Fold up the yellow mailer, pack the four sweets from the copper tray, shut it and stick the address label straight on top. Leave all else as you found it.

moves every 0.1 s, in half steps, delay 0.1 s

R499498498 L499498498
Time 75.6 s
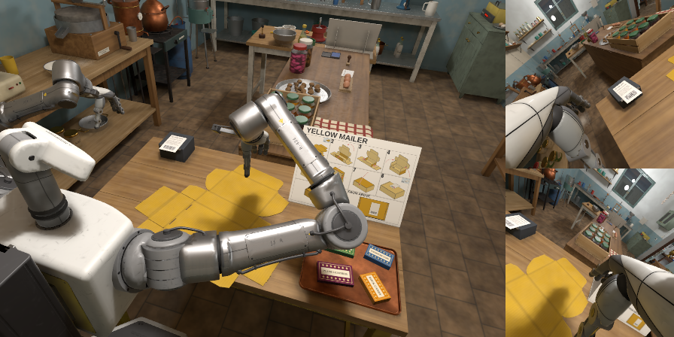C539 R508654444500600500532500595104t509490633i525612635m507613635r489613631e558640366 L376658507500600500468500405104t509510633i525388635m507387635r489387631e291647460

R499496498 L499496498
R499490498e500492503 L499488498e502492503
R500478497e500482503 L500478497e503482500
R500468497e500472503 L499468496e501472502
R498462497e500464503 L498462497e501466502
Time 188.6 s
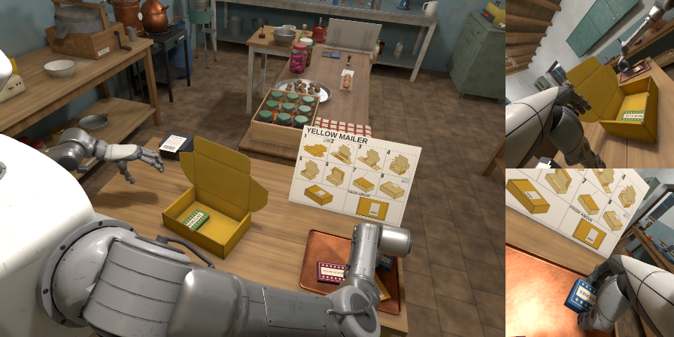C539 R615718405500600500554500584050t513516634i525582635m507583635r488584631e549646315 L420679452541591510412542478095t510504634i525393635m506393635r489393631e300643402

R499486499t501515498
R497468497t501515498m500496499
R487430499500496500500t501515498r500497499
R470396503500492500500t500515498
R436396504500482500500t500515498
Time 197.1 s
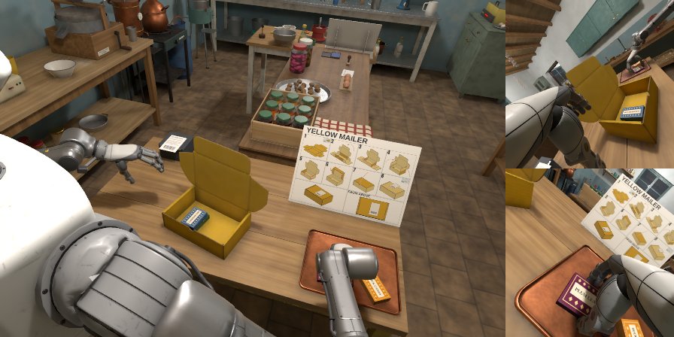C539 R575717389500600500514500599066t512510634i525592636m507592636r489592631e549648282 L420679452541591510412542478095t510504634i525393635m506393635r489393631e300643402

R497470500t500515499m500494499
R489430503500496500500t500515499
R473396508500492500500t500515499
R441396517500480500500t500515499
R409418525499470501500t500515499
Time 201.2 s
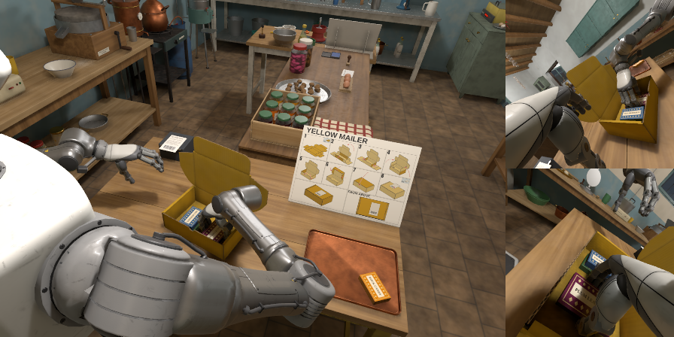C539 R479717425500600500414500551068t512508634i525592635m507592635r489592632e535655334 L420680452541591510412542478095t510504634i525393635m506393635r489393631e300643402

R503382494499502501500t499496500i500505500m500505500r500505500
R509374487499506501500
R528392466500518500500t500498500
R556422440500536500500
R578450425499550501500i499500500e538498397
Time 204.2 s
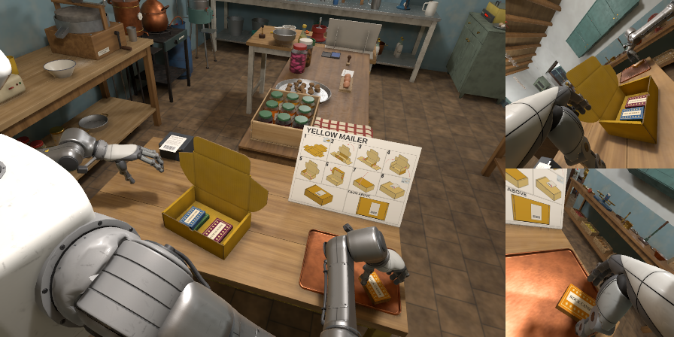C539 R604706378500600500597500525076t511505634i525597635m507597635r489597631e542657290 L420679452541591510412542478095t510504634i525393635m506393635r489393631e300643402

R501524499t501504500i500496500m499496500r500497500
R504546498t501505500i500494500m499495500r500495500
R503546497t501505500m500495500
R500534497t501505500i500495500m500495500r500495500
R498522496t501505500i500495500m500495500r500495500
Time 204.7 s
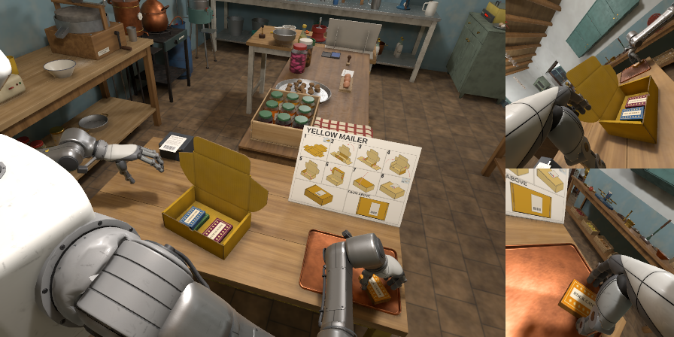C539 R604714378500600500597500525067t512509634i524592635m506593635r489593631e540659292 L420679452541591510412542478095t510504634i525393635m506393635r489393631e300643402

R499510499t501505500i500495500m500495500r500495500
R499504499t501504500i500495500m500495500r500495500
Rt501504500i500495500m500495500r500495500
Rt501504500i500495500m500495500r500495500
Rt500499500i500501500m500499500r500495500
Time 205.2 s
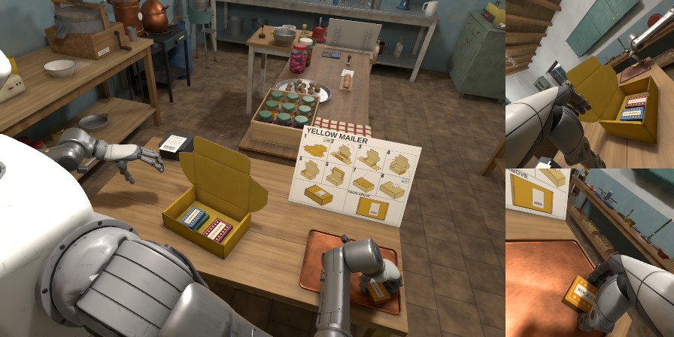C539 R604718378500600500597500525053t513515634i525585635m506585635r489585631e539660292 L420679452541591510412542478095t510504634i525393635m506393635r489393631e300643402

Rt500505500i500498500r500496500
Rt501512499i500495499m500499499r500499500
Rt501516498i500492499m500496499r500497499
Rt501514498
Rt501515498i499491499m500495499
Rt501515498
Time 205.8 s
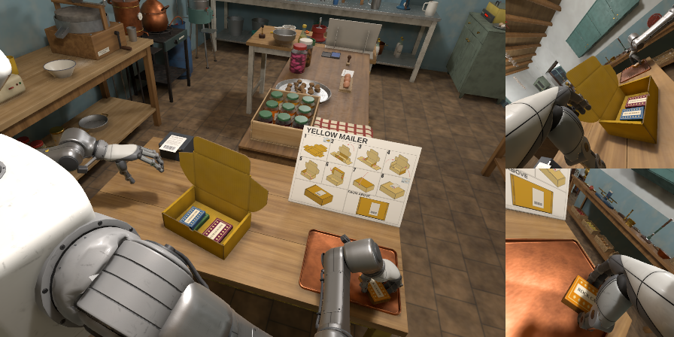C539 R604718378500600500597500525050t513517634i525583635m506583635r489583631e539660292 L420679452541591510412542478095t510504634i525393635m506393635r489393631e300643402

Rt501515498
R497498500t501515498
Rt501515498
Rt501515498
Rt500515498
Rt500515498
R499492499t500515498i500492499 L504494498501498496500
R499480499t500515498 L513486498502496491500
R493450499500496500500t500515498 L520480496505494488500
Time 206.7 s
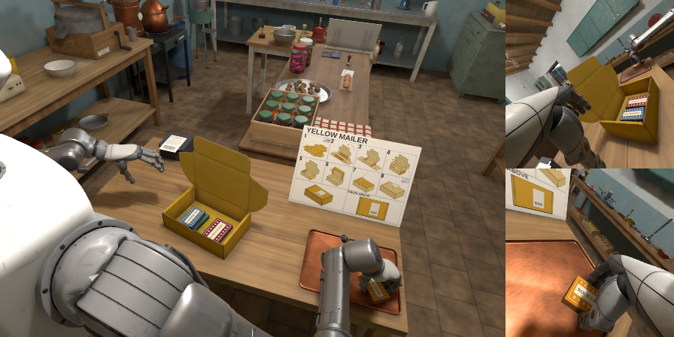C539 R604717378500600500597500525050t513516634i525583635m506583635r489582631e539660292 L420679452542590511413543478095t510504634i525393635m506393635r489393631e300644401

R482408505500490500500t500515498e526472481 L524474498508494486500
R458394513500478500500t500515498e530466473 L527472498508494483500
R423408524500460500500t500515498e523470469 L528472496506492481500
R398434528500446500500t500515498 L528472496508492483500
R384460529499440501500t500515498 L530472497508492483500
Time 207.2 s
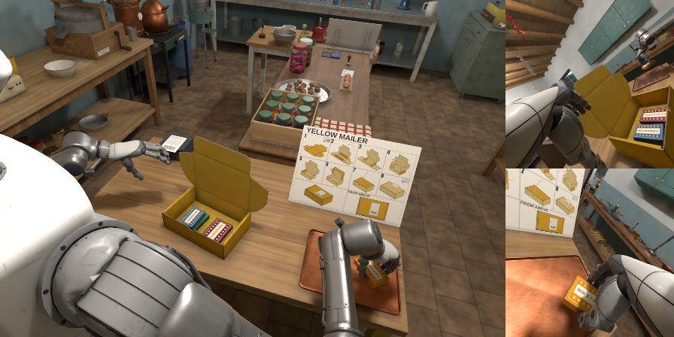C539 R595697381501600500591499542050t513516634i525582635m506583635r489582631e544654286 L428672452553583518421556475095t510504634i525393635m506393635r489393631e306656394

R378480529500438503500t500515498 L530474497508492483500
R379484530500436503500t500515498 L530474497508492483500
R378484529500436503500t500515498 L530472497506492481500
R377484528500436503500t500515498e516480501 L528472499508492480500
R375484529500436503500t500515498e518480513 L528474499509492481500
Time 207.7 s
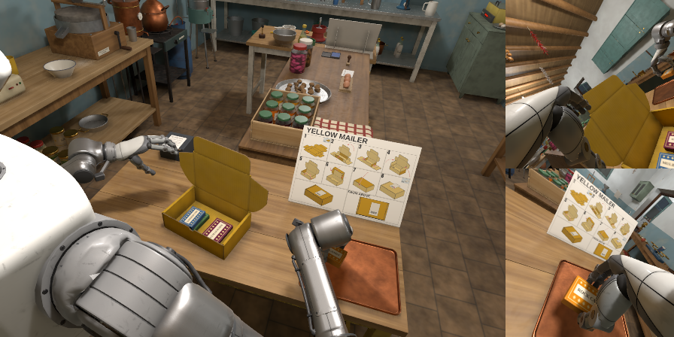C539 R563690390501600500553500585050t513516634i525582635m506583635r489582631e546651280 L437664452564572528433570474095t510504634i525393635m506393635r489393631e318669386

R377482530501438501500t500515498i499492499e518482525 L530474497508492483500
R377482530501438501500t500515498e517484535 L530472497508492483500
R377484528500436503500t500515498e517486546 L530472497508492483500
R377486530500436503500t500515498 L530474497508492483500
R378488535500436503500t500515498 L530474497508494483500
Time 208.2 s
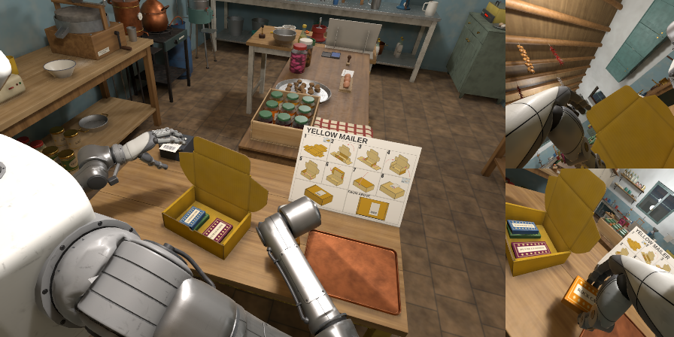C539 R529686398501600500496500600050t513516634i525582635m506583635r489582631e550647287 L446657453572557538448582475095t510504634i525393635m506393635r489393631e333680377

R381496543500436503500t500515498 L530472497508494483500
R386510556500436503500t500515498 L530474497506492481500
R391522565500438503500t500515498 L521480498505494486500
R393526572501438501500t500515498 L510488498504498493500
R398538569501440501500t500515498
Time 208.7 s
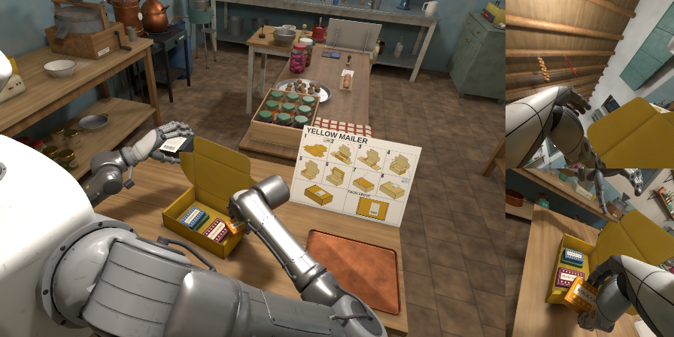C539 R499688411500600499441501580050t513516634i525582635m506583635r489582631e550646313 L454650453578543546463590478095t510504634i525393635m506393635r489393631e348686370

R410558562501448501500t500515498
R437576542501464501500t500515498
R471584517t500515498 L498498496500500500500
R493576502501496501500t500515498
R500556497t500515498
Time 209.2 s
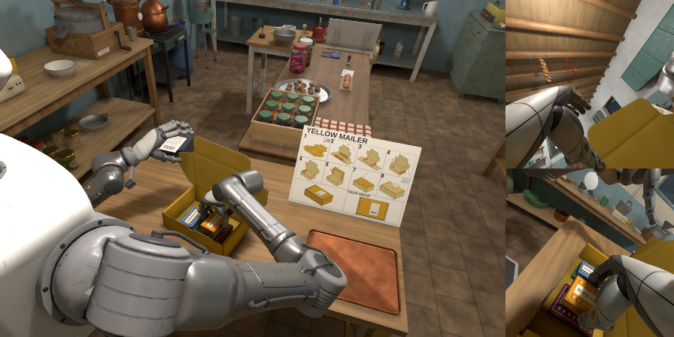C539 R479706425500600499414500552050t513516634i525582635m506583635r489582631e539649335 L454649453578542546464591478095t510504634i525393635m506393635r489393631e349686370

R500534497t500515498
R499514499t499515498
Rt499515498
Rt499515498
Rt499515498
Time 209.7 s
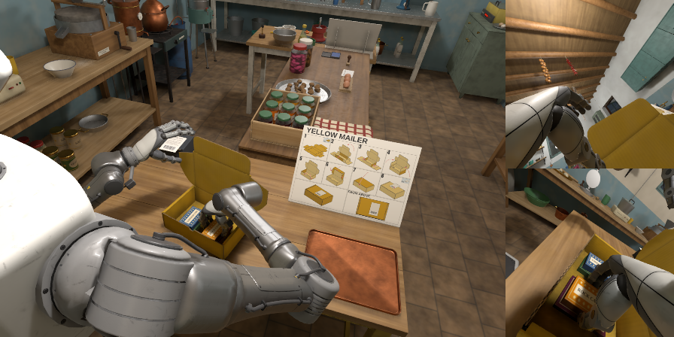C539 R479714425500600500414500551050t513516634i525582635m506583635r489582631e537652335 L455649453578542546464591478095t510504634i525393635m506393635r489393631e349686370

Rt500508500i500496500m500498500r500499500 L514502508t499504500i500496500m500496500r500496500
Rt500499500i500499500m500499500r500499500 L539510522t499506499m500494500r500494500
R501494499i500501500m500501500r500501500 L558516534i500496500
R501490499 L565516538
R499468499t500501500i500501500m500502500r500502500 L549520529i500499500r500499500
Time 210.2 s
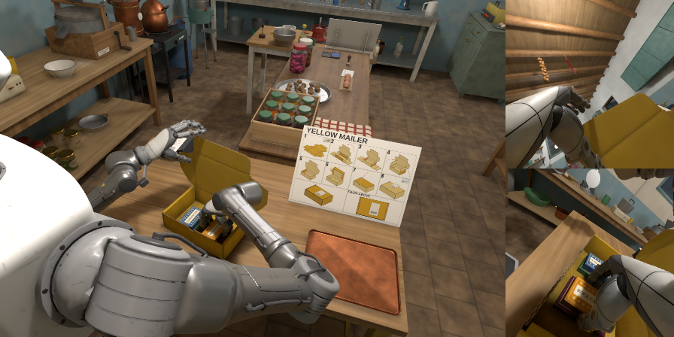C539 R480714425500600500414500551053t513514634i525583635m506584635r489583631e537652335 L464652459578542546464591478104t509510633i525388635m506388636r489388631e356686374

R497430497t500499500i500501500 L520530511
R501398493t499496500i500505500m500505500r500505500 L497532494
R511386488t499494500i500508500m500507500r500509500 L488524483
R534398475t499496500m500506500 L483514474
R570426453r500504500 L477512463
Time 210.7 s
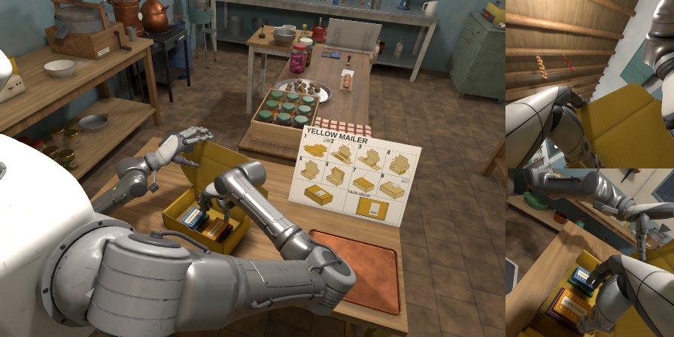C539 R482691423500600501414500551064t512510634i525590636m507590635r489591631e543644335 L467659459578542547464591478104t509510633i525386634m506388635r489387631e359687376

R592448441499506504500 L477518457
R598458441499516513500 L477528457i500505502
R586468457498526523500 L480540465i500509503
R567478480497538533500 L483552474i500513505
R552488496496544537500 L488560483i500519507
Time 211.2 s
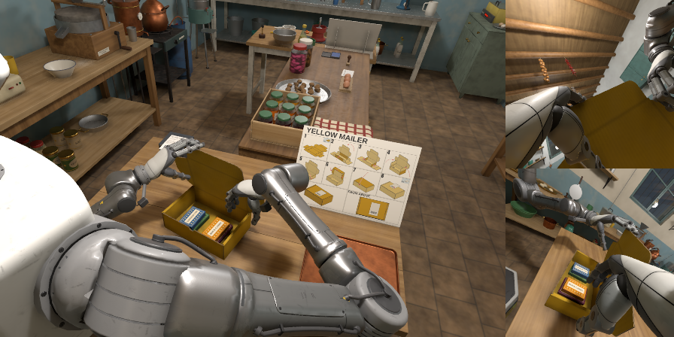C539 R504678410488599502423489564067t512509634i525592635m507592635r489593631e557634315 L461664449578540547466592479104t509510633i525373628m506388635r489387631e351687365

R543492504496546540500 L495568493i499526511
R537494507497548541500e488530442 L499568499i498530511
R533494506499548540500 L495544493i499521506
R528492502499546537500 L491538486i499512503
R524492500499546537500 L490546488i499506501
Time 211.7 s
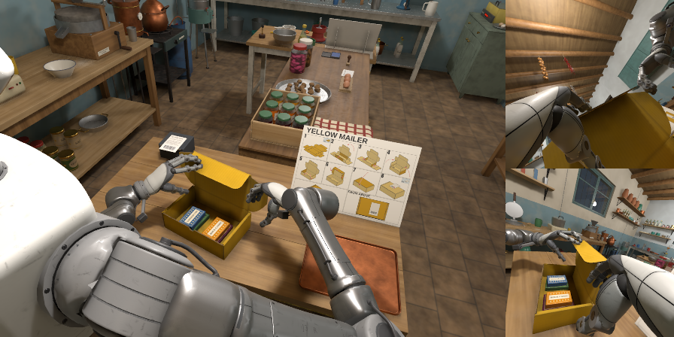C539 R514676412454588512467470589067t512509634i525592635m507592635r489593631e556639298 L460677446578541547465591479102t509510633i525396637m506387635r489387631e345686362

R524494503500546538500 L493542493i499504501
R524496506500548538500 L497526497i499502500
R524496506499548537500 Li500497499
R520496505500546538500 Li500495499r500503500
R519496504500546538500 Li500492498m500502500r500503501
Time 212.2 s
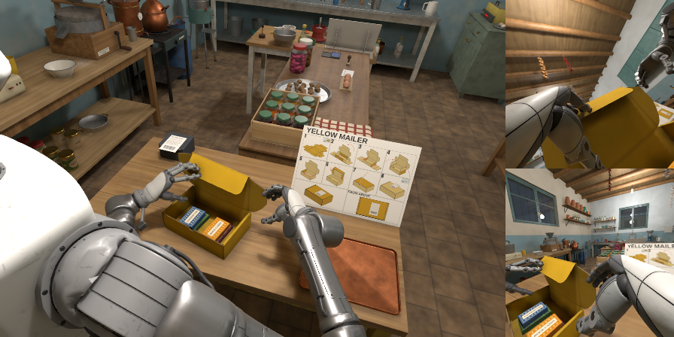C539 R521673414436568536520469593067t512509634i525592635m507592635r489593631e549648285 L459684444578541547464591479102t509510633i524399638m506386635r489385631e343685362

R519496504499546537500 Li500492498r500503501
R517494505499546537500 Li501493498r500504501
R517494505499548540500 Lm500503500
R519496506499548540500 Lr500505501
R516496506499548537500 Lm500504501r500505501
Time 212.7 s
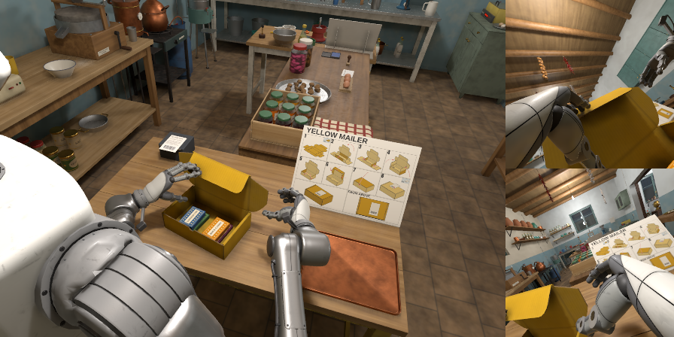C539 R527671416437544564566487574067t512509634i525592635m507592635r489593631e525670280 L459684444578542547464591479104t509510633i525388635m507386635r489385631e343685362

R512496505498538528500 Lr500506502
R503498503501518514500
R499500501500504503500
Lr499506501
hold
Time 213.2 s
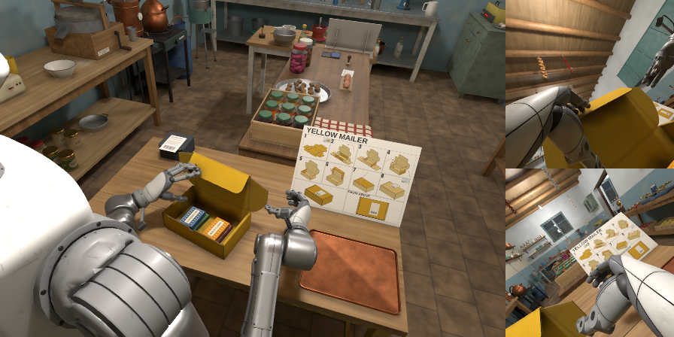C539 R530670417446534577582500558067t512509634i525592635m507592635r489593631e504682286 L459684444578541547464591479104t509510633i525388635m507387635r489386631e343685362

hold
hold
R496498502 Lm500503500
Lr499505502
hold
Lm499503501
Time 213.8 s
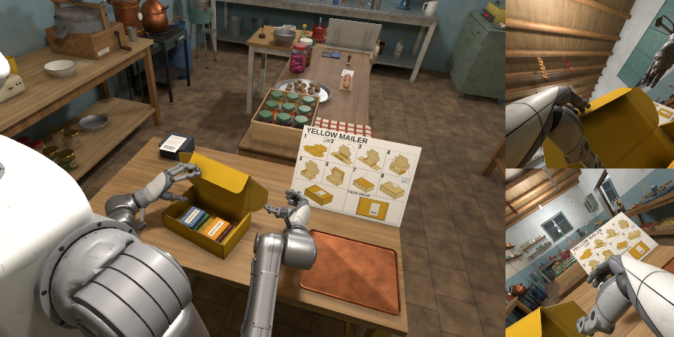C539 R530670417446534577582500558067t512509634i525592635m507592635r489593631e504682287 L459684444578541547464591479104t509510633i525388635m507388635r489387631e343685362

Lr500506501
Rt500502500i500498500m500498500r500498500 L497496500t501495501i500501500m500504500r500505501
R496500502t501505500i500495500m500495500r500495500 L496468496t501492501i500505501m500506500r500506500
R493502505t501508500i500492500m500492500r500492500 L488438492t502490501i500508501m500508500r500508500
R493502507t502510500i500490500m500490500r500490500 L460422490t502490500i500509500m500499500r500498500
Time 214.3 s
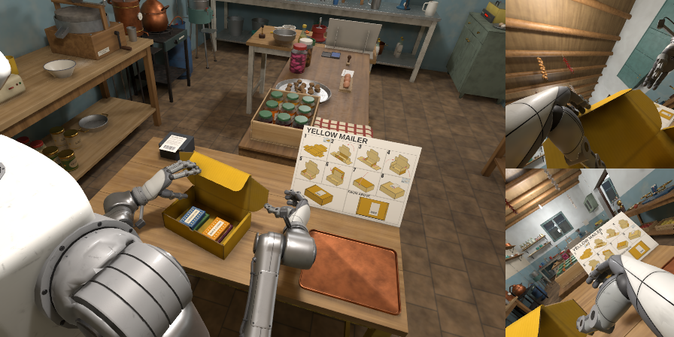C539 R529670418446534577582500558060t512512634i525588635m506588635r489589631e504682287 L458679444578542547464591479096t510504634i525392636m507392635r488391632e343685361

R492502509t502511500i500489500m500489500r500489500 L430424493496498499500t502490500i500510499
R488502510t502510500i500493500m500493500r500490500 L421448512479498494500t502490500i500509500
R488502510t501504500i500495500m500495500r500495500 L428472534460498487500t502490500i500509500
R491504510t500503500i500496500m500496500r500497500 L449490546450498486500t502489500i500510500
R493504510t500500499i500499500m500499500 L469500551446498485500t502490500i500511500e523508510
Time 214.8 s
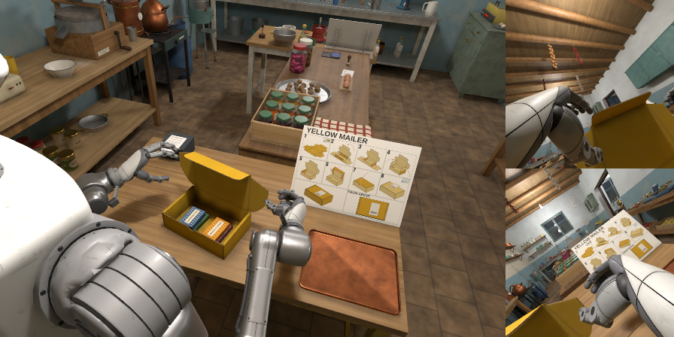C539 R527671421446534577582500558034t514525634i525576636m506576635r489576631e502683290 L441665447580547538469586459072t512487634i525408636m507390635r488388632e334683358

R493504507t500506499i500496499m500498499 L479504552446498485500t501491500i500511500
R493504507t500502500i500499500m500499500 L481506550446496485500t501492500i500510500
R492502509t500502500i500498500m500499500 L481506550444496487500t501493500i500506500
R490502507t500498501i500501501 L481506550444496487500i500506500
R493502505t500499500i500501500 L481506550446496485500t500501500
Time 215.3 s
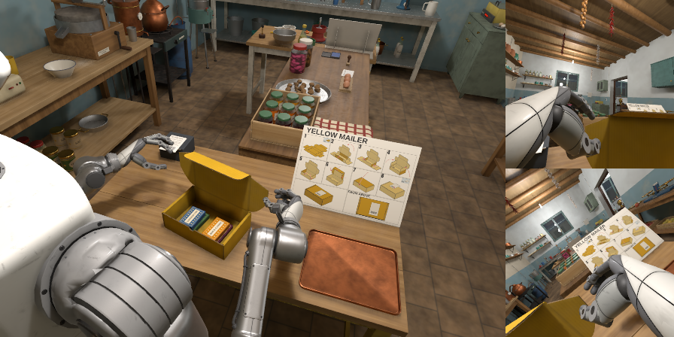C539 R525673424446534577582500558028t515528634i525572635m506573635r489574631e500684292 L436667461586549513480556420052t515474634i525423636m507390635r488388632e341685364

L479508549446496485500t500500501
L481508550444498487500t500500501
L489508547447498487500t500499500
L520518535457496490500t500498499i500502499m500502500
L550526519470498494500t501486496i499509498m500506501r500501500
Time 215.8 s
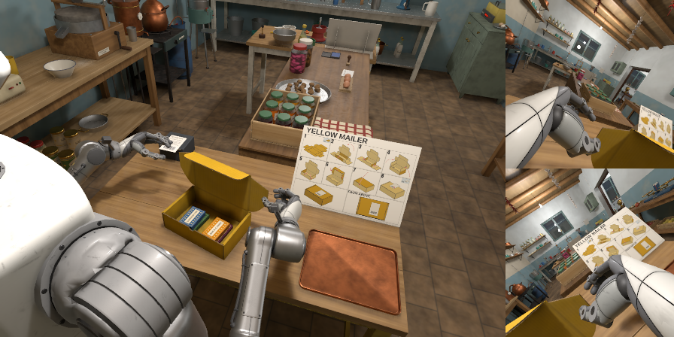C539 R525673424446534577582500558030t515527634i525574635m506573635r489574631e499684293 L432670474593537492487510401049t515474635i525426636m507390635r488388632e345684376

L541516505484498496500t500499500i500499500m500503500r500502500
L514504499i500497501m500504500r500506500
Lm500506500r500508500
L497498497m500509500r500510500
Lm500510500r500510500
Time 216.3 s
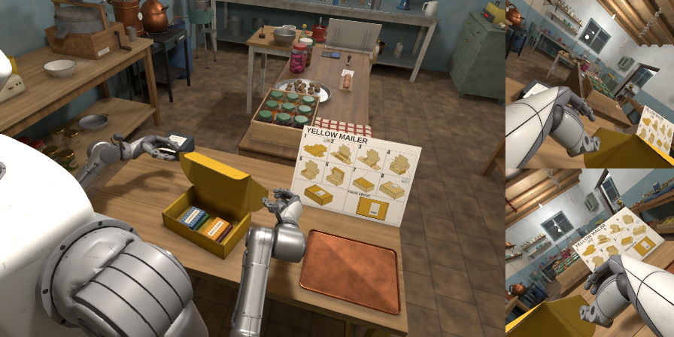C539 R525673424446534577582500558030t515527634i525574635m506573635r489574631e499684293 L439673475593534489488500401043t515472634i525427636m507399636r489395632e353685379

Lm500510500r500510500
R501498499 Lm500511500r500510500
R503498497 Lm500511500r500511500
Lt500502500m500511500r500511500
Lm500511500r500511500
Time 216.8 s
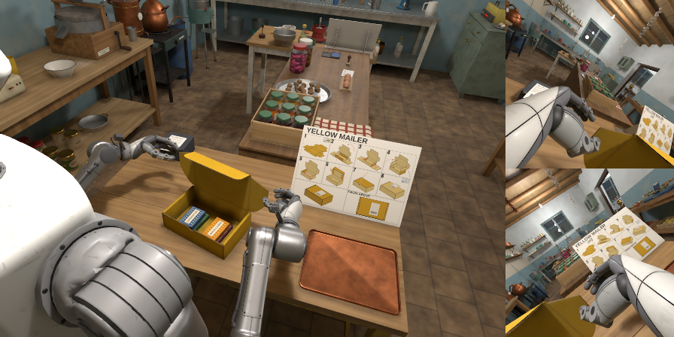C539 R525673424446534577582500558030t515527634i525574635m506573635r489574631e500684293 L439673476593534489488500401035t515472634i525427636m507416636r489413632e353685379

Lm500506500r500510500
Lt500498499i500501499m500501499r500506500
Lt501485497i500508498m500503499r500504500e481494512
Lt500499500i500501500m500501500e440480529
Lt500494498i500503499m500504499e417468543
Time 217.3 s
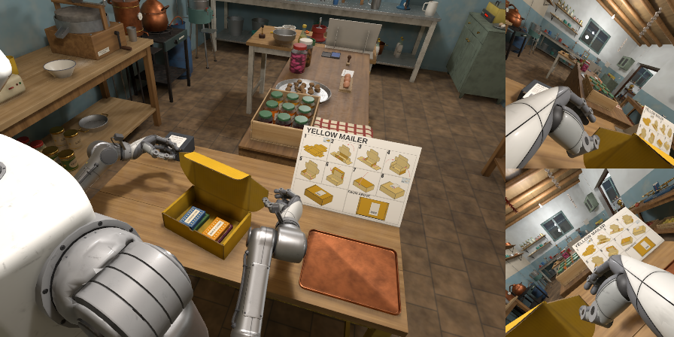C539 R525673424446534577582500558030t515527634i525574635m506573635r489574631e500684293 L439673475593534489488500401022t516466633i525431634m506425635r489425632e352684380

Lt499507501i500495501m500501500e417460546
L499498499t499505501e426456548
Le434454548
Le444454546
Le455456543
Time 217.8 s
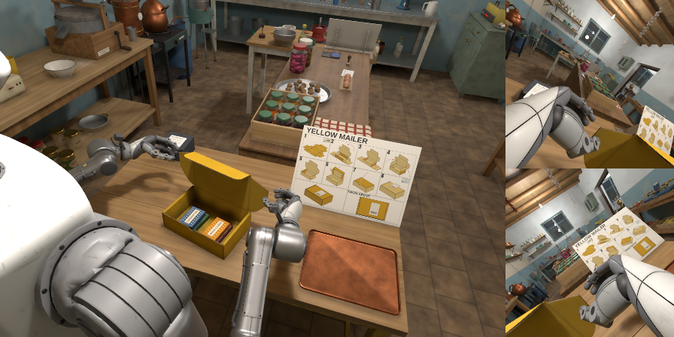C539 R525673424446534577582500558030t515527634i525574635m506573635r489574631e500684293 L439673476593534489488500401029t515472634i525427635m506426635r489425632e330674392

Le463458540
Le469460537
Le476462535
Le480466533
Le484468529
